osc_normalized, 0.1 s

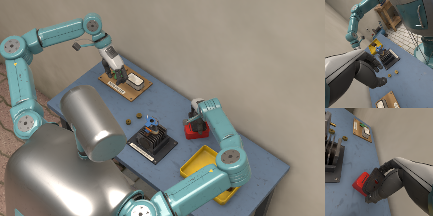R 607 -41 78, 2 -2 -100, 63 78 0, 86, tips 15 -3 125, 21 99 126, 4 98 125. L 476 253 204, 0 0 -100, 0 100 0, 28, tips 15 -25 124, 22 -68 125, 5 -68 125. Base. Camera -411 -739 1680, 47 41 -78, 66 -75 1

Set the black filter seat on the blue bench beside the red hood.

[0.000, 0.000, -0.055, -0.001, -0.006, 0.004, -0.49, 0.000, 0.000, 0.000, 0.000, 0.000, 0.000, 0.000, 0.000, 0.000, 0.000, 0.000, 0.000, 0.000, 0.000, 0.000, 0.41, 0.000, 0.000, 0.000, 0.000, 0.000, 0.000, 0.000, 0.000, 0.000, 0.000, 0.000, 0.000]
